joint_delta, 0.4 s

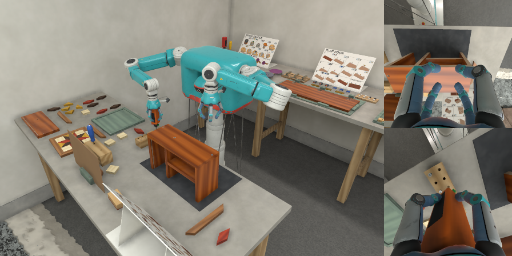R joints 64 54 -70 125 76 -86 64, 352 -183 147, 1 3 -100, 95 31 2, 36, tips 0 -25 123, 26 0 123, 0 25 123, -24 0 123. L joints 73 73 -45 120 105 -105 21, 371 286 350, 1 0 -100, -71 71 -1, 42, tips 0 27 123, 27 0 123, 0 -28 123, -28 0 123. Torso joints 532. Base. Camera 1190 1026 967, -59 -62 -52, -72 70 -2

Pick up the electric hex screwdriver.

R500500500500500500501484t500533478i456500467m500456466r541500467 L500500500500500500500499t500500499i500500500m500499500r500500500 B500500500
